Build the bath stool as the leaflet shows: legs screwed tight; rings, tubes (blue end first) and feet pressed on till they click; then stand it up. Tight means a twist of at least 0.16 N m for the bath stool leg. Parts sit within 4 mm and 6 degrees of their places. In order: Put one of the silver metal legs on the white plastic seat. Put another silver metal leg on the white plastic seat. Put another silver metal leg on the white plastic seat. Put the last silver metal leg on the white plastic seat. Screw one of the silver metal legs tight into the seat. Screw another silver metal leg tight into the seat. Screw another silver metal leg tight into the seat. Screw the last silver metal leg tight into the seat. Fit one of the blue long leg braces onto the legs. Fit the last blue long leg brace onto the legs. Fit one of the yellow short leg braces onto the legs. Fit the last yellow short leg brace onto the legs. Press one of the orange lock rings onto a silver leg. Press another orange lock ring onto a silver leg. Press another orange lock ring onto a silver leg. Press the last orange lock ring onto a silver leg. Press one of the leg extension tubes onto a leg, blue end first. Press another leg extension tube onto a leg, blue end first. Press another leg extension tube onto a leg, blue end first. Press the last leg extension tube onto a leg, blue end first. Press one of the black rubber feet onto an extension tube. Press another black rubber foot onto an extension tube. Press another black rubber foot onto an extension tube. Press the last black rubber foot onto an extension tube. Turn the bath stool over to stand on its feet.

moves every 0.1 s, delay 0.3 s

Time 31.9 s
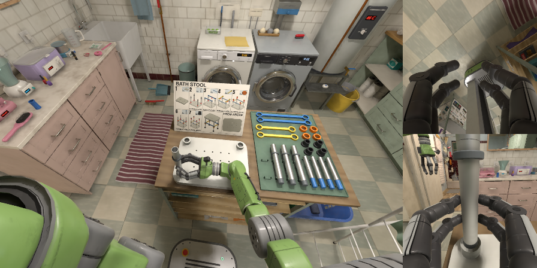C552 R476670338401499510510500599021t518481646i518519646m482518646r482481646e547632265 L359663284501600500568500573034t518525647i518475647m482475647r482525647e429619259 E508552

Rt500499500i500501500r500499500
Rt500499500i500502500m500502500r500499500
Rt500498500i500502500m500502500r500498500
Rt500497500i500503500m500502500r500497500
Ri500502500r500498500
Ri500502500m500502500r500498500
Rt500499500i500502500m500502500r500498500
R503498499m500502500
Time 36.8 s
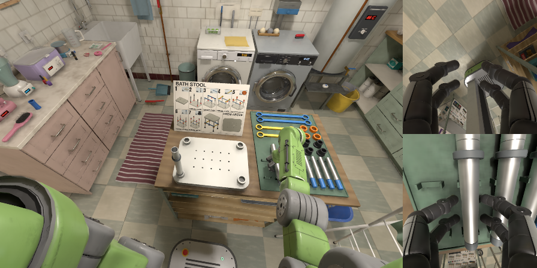C552 R598693347514599499599486491034t518475646i518525646m482525646r482475647e564617276 L359662284501600500568500573034t518525647i518475647m482475647r482525647e428619259 E508552

hold
Rt500504500i500496500m500496500r500505500
Rt500504500i500496500m500496500r500504500
Rt500499500i500499500m500499500r500501500
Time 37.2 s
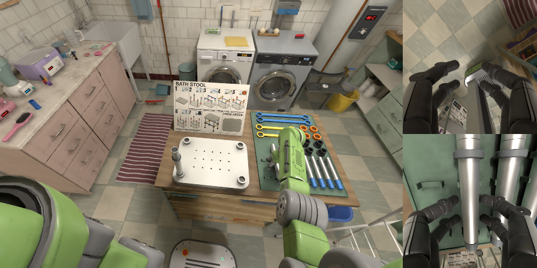C552 R598693348514599500599486491031t518477646i518524646m482524646r482477647e564617276 L359662284501600500568500573034t518525647i518475647m482475647r482525647e429619259 E508552

Rt500511496i500483494m500483494r500518493
Rt500522490i500468484m500468484r500533483
Rt500527487i500462479m500462479r500539478
Rt500525488i500465481m500464481r500537480
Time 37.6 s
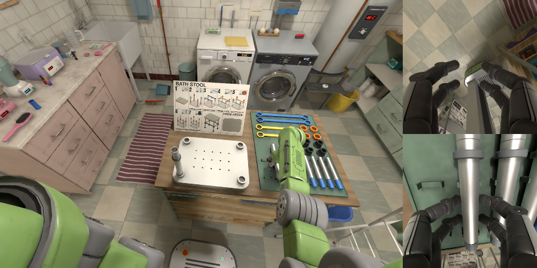C552 R598693348514599500599486491026t518479646i518521647m482521647r482480647e564617276 L359662284501600500568500573034t518525647i518475647m482475647r482525647e429619259 E508552

Rt500523489i500466482m500466482r500535481
Ri500467483m500467483
Rr500534482
R501497499t500522490i500468484m500468484
R501483499
R500469500500499501500
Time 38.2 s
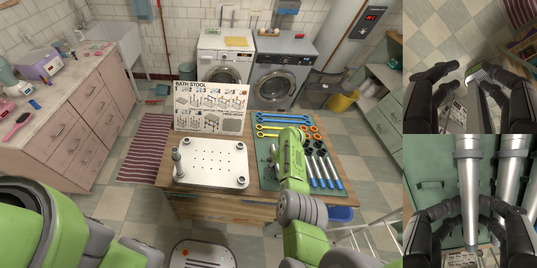C552 R598693347514599500599486491021t518482645i518519645m482519645r482482646e564617276 L359662284501600500568500573034t518525647i518475647m482475647r482525647e428619259 E508552

R497463501502495505500
R493464503504490511500
R485472506508484518500e508493496 Le500499500
R477480511513478525500e511498497 Le500498500
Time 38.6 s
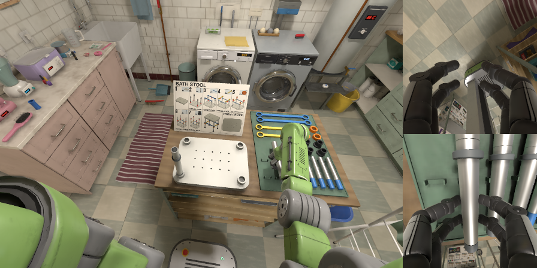C552 R598685348513599500599487492021t518481645i518519645m482519645r482482646e564615275 L359662284500600500568500573034t518525647i518475647m482475647r482525647e428619259 E508552

R470485515518476528500r500533483
R465484520523476528500 L501499499500500501500
R461484521528478527500
R461482523533482526500
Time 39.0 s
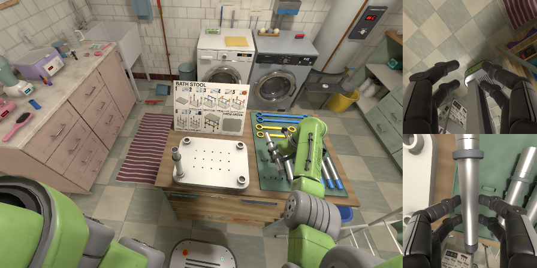C552 R587673354476595518595519524021t518481645i518519645m482519645r482482646e568612273 L359663284501600500568500573034t518525647i518475647m482475647r482525647e429619259 E508552

R462481524537488524500
R464479525540494522500
R468480524540500518500
R474482523538507515500
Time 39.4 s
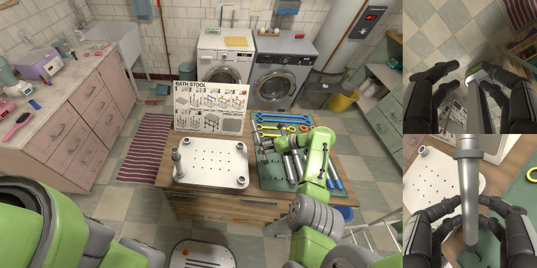C552 R569665365438564544574530560021t518482645i518519645m482519645r482482646e570617270 L359663284500600500568500573034t518525647i518475647m482475647r482525647e429619259 E508552

R480489518533511511500
R487496513526513508500
R492504508519512505500
R496513504513510503500
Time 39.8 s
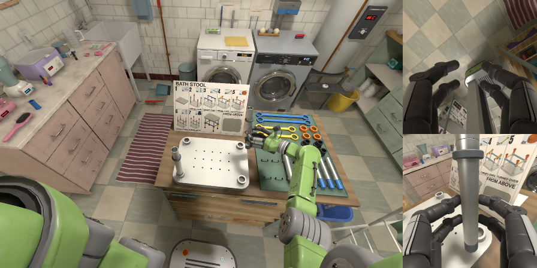C552 R558657375431523569572512568021t518482645i518519645m482519645r482482646e566625266 L359663284500600500568500573034t518525647i518475647m482475647r482525647e429619259 E508552

R499519501508506502500
R500521500503503501500
R501513500
R501504499
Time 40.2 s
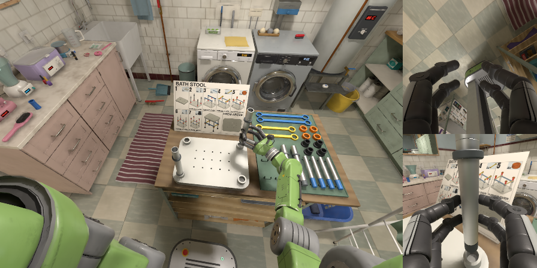C552 R555660379442500582582501558021t518482645i518519645m482519645r482482646e562633261 L359663284500600500568500573034t518525647i518475647m482475647r482525647e429619259 E508552

L500499499
hold
hold
R500501498
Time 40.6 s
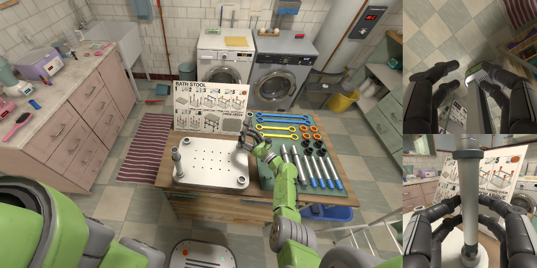C552 R555665379443499582582501557021t518482645i518519645m482519645r482482646e562634262 L359663284500600500568500573034t518525647i518475647m482475647r482525647e429619259 E508552

R501503498501500501500
R501504498
R501503498500500500500
R501503499
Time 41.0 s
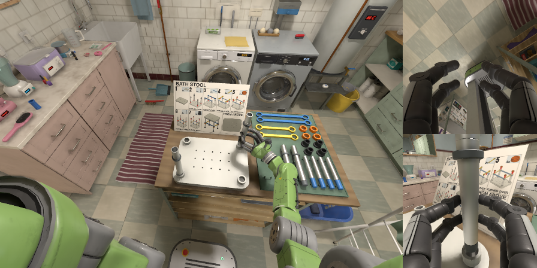C552 R555665379443499582582501557021t518482645i518519645m482519645r482482646e562634262 L359662284500600500568500573034t518525647i518475647m482475647r482525647e429619259 E508552

R500504499
R500505499
R500504499
R501502499
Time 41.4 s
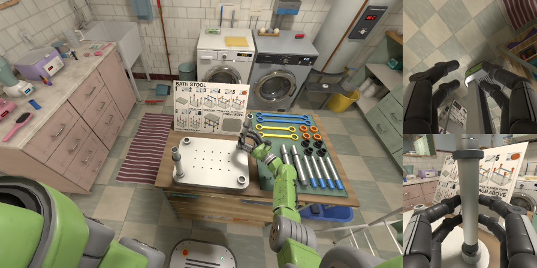C552 R555667378444498583583501556021t518482645i518519645m482519645r482482646e562635263 L359662284500600500568500573034t518525647i518475647m482475647r482525647e429619259 E508552

hold
hold
hold
R500503499
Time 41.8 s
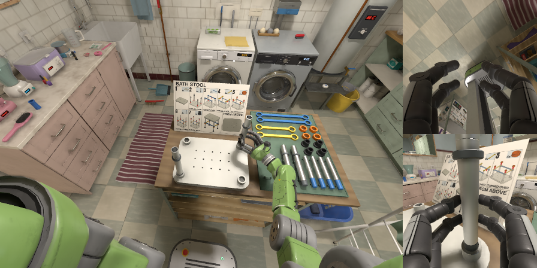C552 R555669378443498582582501557021t518482645i518519645m482519645r482482646e562635264 L359662284500600500568500573034t518525647i518475647m482475647r482525647e429619259 E508552

R500506499
hold
R500501498
hold
hold
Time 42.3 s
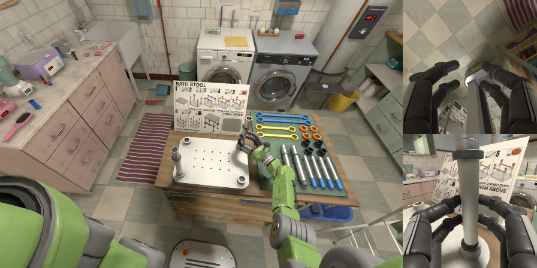C552 R555670379443498582582501557021t518482645i518519645m482519645r482482646e563635264 L359662284500600500568500573034t518525647i518475647m482475647r482525647e429619259 E508552

Rt500511496i500483494m500483494r500518493
Rt499500500i500499500m500499500r500501500
Rt500499500i500501500m500501500r500499500
R500501499t500498500i500501500m500501500r500499500
Rt500498500i500501500m500501500r500499500
Rt500498500i500502500m500502500r500498500
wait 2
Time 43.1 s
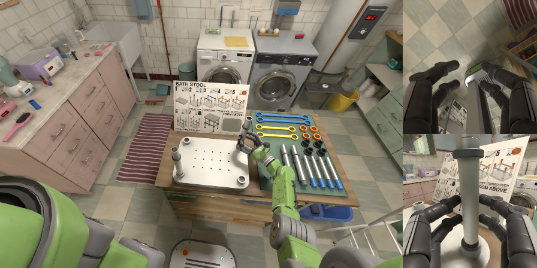C552 R555671379444498583583501556027t518479646i518521646m482522646r482479646e563635265 L359662284500600500568500573034t518525647i518475647m482475647r482525647e429619259 E508552

Rt500499500i500501500r500497500
Rt500498500i500502500m500501500r500497500
R505498493m500502500
R512495483
R516492477499498500500t500499500r500499500
R517493476496496499500t500499501
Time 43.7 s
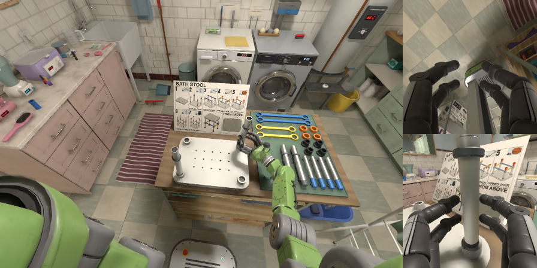C552 R555671378443499582582501557031t518477646i518524646m482523646r482476647e563635264 L359662284500600500568500573034t518525647i518475647m482475647r482525647e429619259 E508552

R516495479492493498500i500501500
R515498484488490497500
R516501487482488494500
R520505487475487491500
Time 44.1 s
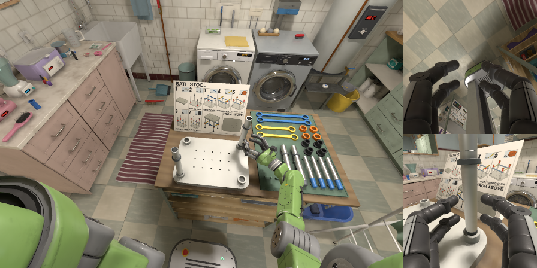C552 R561669370441501581581502558034t518475646i518525646m482525646r482475647e563635258 L359662284500600500568500573034t518525647i518475647m482475647r482525647e429619259 E508552

R525507485468490488500
R530508484463495485500
R535508484462501481500
R538507485463507478500
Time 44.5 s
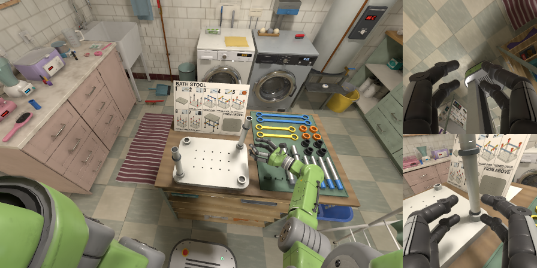C552 R567670363431526567571513569035t518475647i518526646m482525646r482475647e568630262 L359662284500600500568500573034t518525647i518475647m482475647r482525647e429619259 E508552

R539505486465513477500
R540502487468517475500
R539500488473520474500
R538498489477523474500
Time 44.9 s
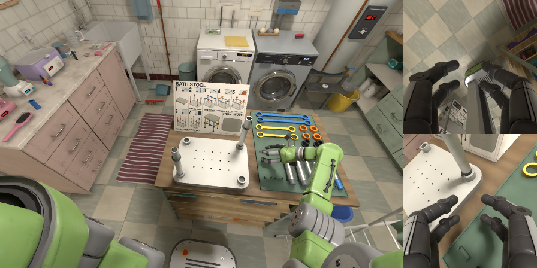C552 R582675356443572540577529556035t518475647i518526646m482525646r482475647e573620268 L359662284500600500568500573034t518525647i518475647m482475647r482525647e429619259 E508552

R535497490482523475500
R529496492487521478500
R522496494491517482500
R516496495494512487500
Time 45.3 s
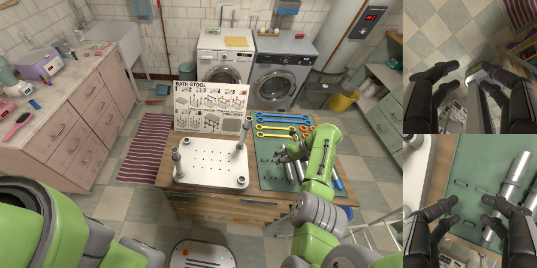C552 R602677349487598513598511515035t518475647i518526646m482525646r482475647e571613274 L359662284500600500568500573034t518525647i518475647m482475647r482525647e429619259 E508552

R510498496497507492500
R505499498499503496500
hold
R500499500
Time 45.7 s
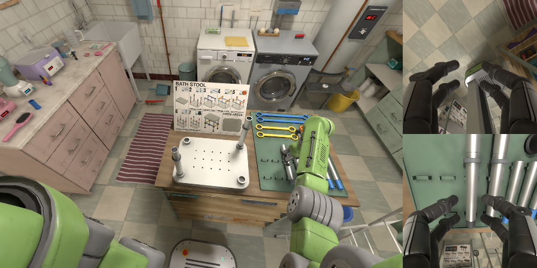C552 R611676346511599501599489492035t518475647i518526646m482525646r482475647e570612277 L359662284500600500568500573034t518525647i518475647m482475647r482525647e429619259 E508552

hold
R500507499
R500519499
R500527499499500499500
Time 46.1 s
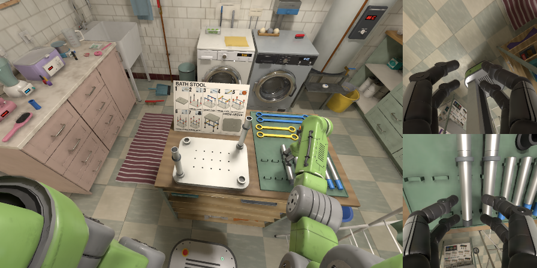C552 R612676346514599500599486491035t518475647i518526646m482525646r482475647e570612277 L359662284500600500568500573034t518525647i518475647m482475647r482525647e429619259 E508552

R500528499
R500527499
R500523499
R500516498
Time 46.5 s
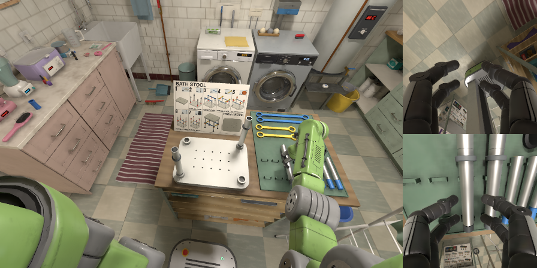C552 R612685346514599499599486491035t518475647i518526646m482525646r482475647e570615278 L359662284500600500568500573034t518525647i518475647m482475647r482525647e429619259 E508552

R500507499
R500501499
hold
Rt500505500i500496500m500496500r500505500
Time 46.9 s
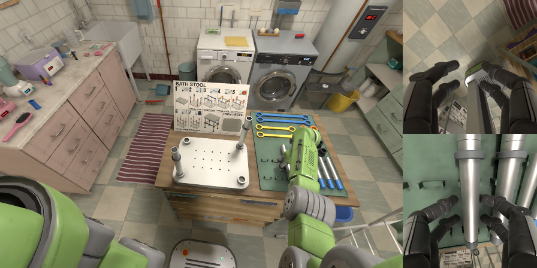C552 R612693346514599499599486491035t518475647i518526646m482525646r482475647e570618278 L359662284500600500568500573034t518525647i518475647m482475647r482525647e429619259 E508552

hold
Rt500505500i500496500r500505500
Rt500504500i500496500m500496500r500505500
Ri500496500m500496500
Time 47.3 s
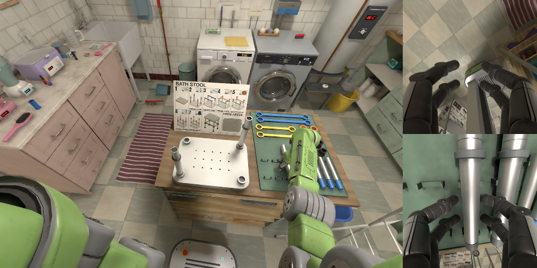C552 R612693346515599499599485491031t518477647i518524646m482524646r482477647e570618278 L359662284500600500568500573034t518525647i518475647m482475647r482525647e429619259 E508552

Ri500499500m500499500r500501500
Rt500510496i500486495m500487495r500514494
Rt500518492i500475489m500475489r500526488
Rt500519491i500473488m500473488r500527487
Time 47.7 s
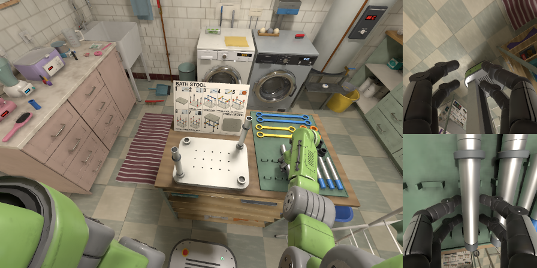C552 R612693346515599499599485491025t518481647i518522647m482522647r482480647e570618278 L359662284500600500568500573034t518525647i518475647m482475647r482525647e429619259 E508552

Rt500517492i500475489m500475489r500524489
Rm500475490
Rt500517493i500474489
Ri500473488m500474489r500525489
R500491499
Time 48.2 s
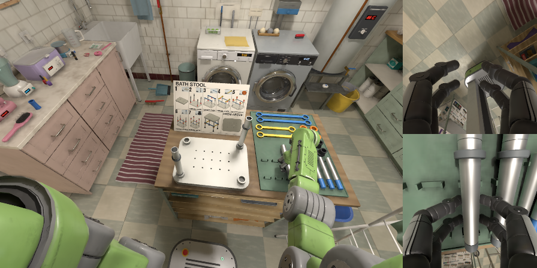C552 R612693346515599499599485491021t518483646i518520646m482520646r482483645e570618278 L359662284500600500568500573034t518525647i518475647m482475647r482525647e429619259 E508552

R500475499
R497463498502497503500
R490460496505491507500
R478464494509484512500
R465471491513477518500
R456478490516474520500
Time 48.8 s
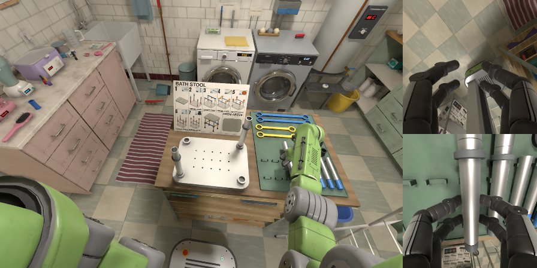C552 R611684346513599501599487493021t518483646i518520646m482520645r482483645e569615276 L359662284500600500568500573034t518525647i518475647m482475647r482525647e429619259 E508552

R452484491517475519500
R454488493515480517500
R459491495513484514500
R460493498513486513500i500474489r500524490
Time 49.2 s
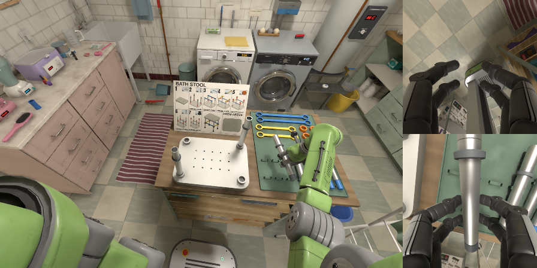C552 R597671344488597520597507523021t518483646i518520646m482520645r482483645e566614265 L359662284500600500568500573034t518525647i518475647m482475647r482525647e429619259 E508552

R454492501514486514500
R447491505516486515500
R443490510518486515500
R441489515518488515500
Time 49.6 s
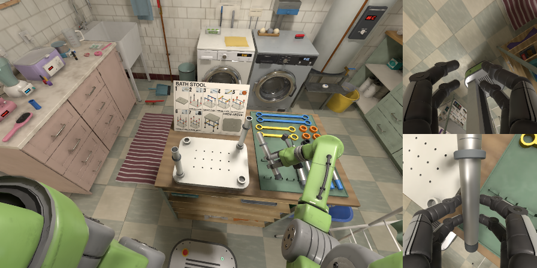C552 R577667343462586533585518550021t518483646i518520646m482520645r482483645e562616256 L359662284500600500568500573034t518525647i518475647m482475647r482525647e429619259 E508552

R442490519518490515500
R443490522518492514500
R444489524518494514500
R444490525518496514500
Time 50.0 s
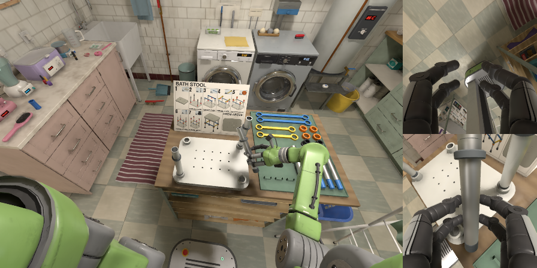C552 R552662348439567543569519570021t518483646i518520646m482520645r482482646e558619252 L359662284500600500568500573034t518525647i518475647m482475647r482525647e429619259 E508552

R445490527517499513500
R445490528516501512500
R445491528515502511500
R446494529514504510500
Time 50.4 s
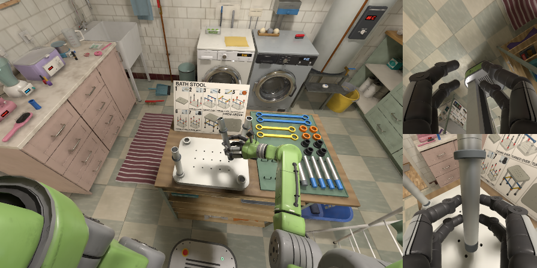C552 R524656361423538551558510581021t518483646i518520646m482520645r482482646e554626255 L359662284500600500568500573034t518525647i518475647m482475647r482525647e429619259 E508552

R446496530512507509500
R449501528510509508500
R455507525508509506500
R464513520506508504500
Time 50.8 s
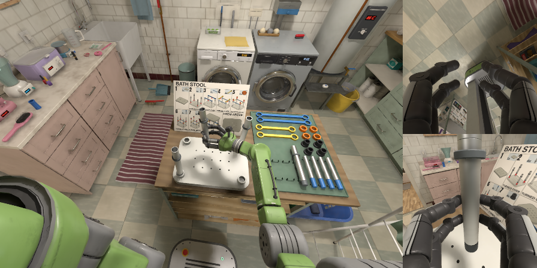C552 R500652375421514560560502580021t518483646i518520646m482520645r482482646e550630263 L359662284500600500568500573034t518525647i518475647m482475647r482525647e429619259 E508552

R476519513503507503500
R487523507501506502500
R495523502
R499518499
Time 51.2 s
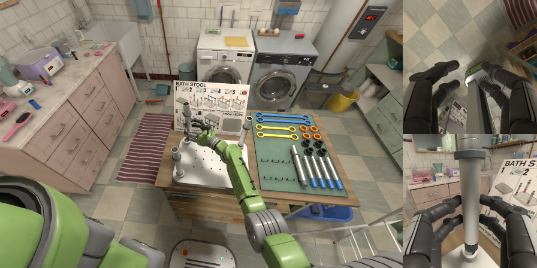C552 R483656385428501569569499572021t518483646i518520646m482520645r482482646e543633270 L359663284500600500568500573034t518525647i518475647m482475647r482525647e429619259 E508552

hold
hold
hold
hold
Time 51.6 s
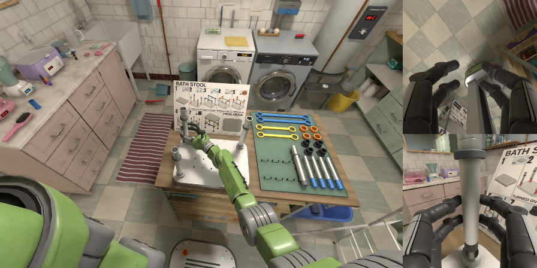C552 R480664387430500572572500570021t518483646i518520646m482520645r482482646e542635272 L359662284500600500568500573034t518525647i518475647m482475647r482525647e429619259 E508552

R501501498501500499500
R502503498
R502503498
R501502498
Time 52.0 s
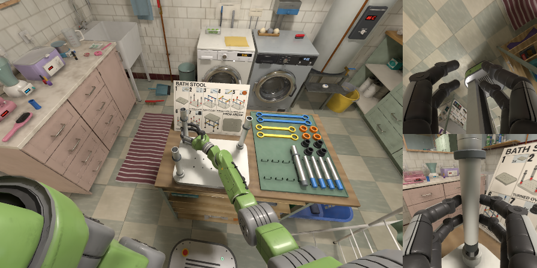C552 R480665387430500572572500570021t518483646i518520646m482520645r482482646e542635273 L359663284500600500568500573034t518525647i518475647m482475647r482525647e429619259 E508552

R501504498
R501505499
R501505499
R501504499
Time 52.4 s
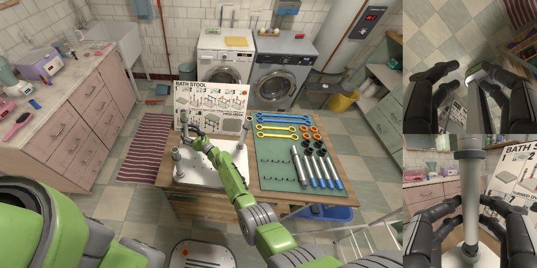C552 R480667386430500572572499570021t518483646i518520646m482520645r482482646e542636273 L359662284500600500568500573034t518525647i518475647m482475647r482525647e429619259 E508552

hold
hold
hold
R501503499
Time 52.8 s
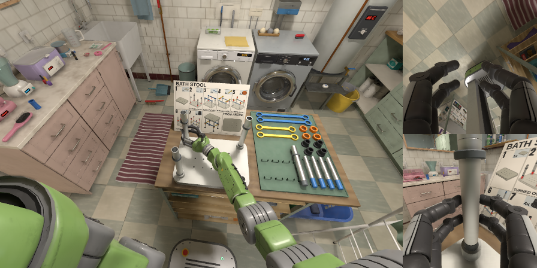C552 R480669386430500572572499570021t518483646i518520646m482520645r482482646e541636274 L359663284500600500568500573034t518525647i518475647m482475647r482525647e429619259 E508552

R501506499
R501504499
hold
hold
Rt500508497i500486495m500487495r500512496
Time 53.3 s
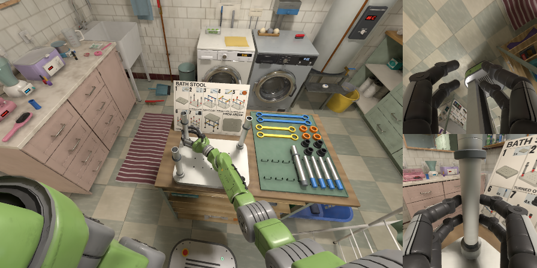C552 R480670387430500572572499570021t518483646i518520646m482520645r482482646e541636275 L359662284500600500568500573034t518525647i518475647m482475647r482525647e429619259 E508552

Rt500499500i500499500m500499500r500501500
Ri500501500m500501500r500499500
Rt500499500i500501500m500501500r500499500
Rt500499500i500502500m500502500r500499500
Rt500498500i500502500m500502500r500498500
Rt500496500i500503500m500503500r500497500
Rr500497500
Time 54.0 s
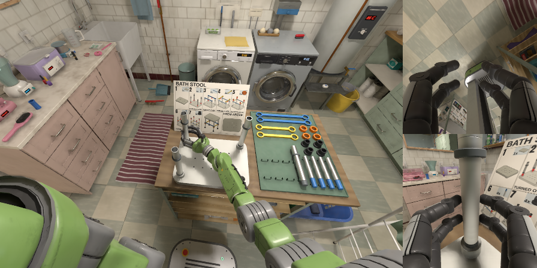C552 R480671387430500572572499570026t518480646i518523646m482522646r482480646e541636275 L359663284500600500568500573034t518525647i518475647m482475647r482525647e429619259 E508552

Rt500497500i500501500m500501500r500497500
Rt500498500r500497500
R506497494t500498500
R514494484
